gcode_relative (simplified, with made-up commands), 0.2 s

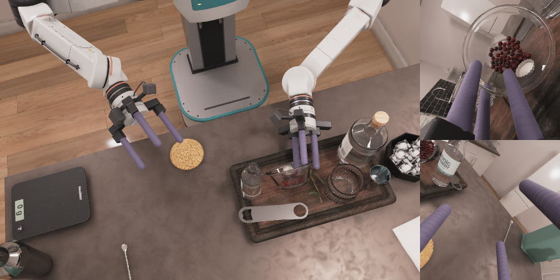R 742 -304 195, 91 36 -22, 20 8 98, 116. L 846 44 90, 96 -28 -7, -24 -64 -73, 40. Camera 1114 -216 967, -42 4 -91, 26 96 -8

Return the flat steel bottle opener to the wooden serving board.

T1 G91 G1 X0.0 Y0.1 Z0.0
T2 G91 G1 X0.0 Y0.1 Z0.0 A0.0 B0.0 C0.0 S33.1
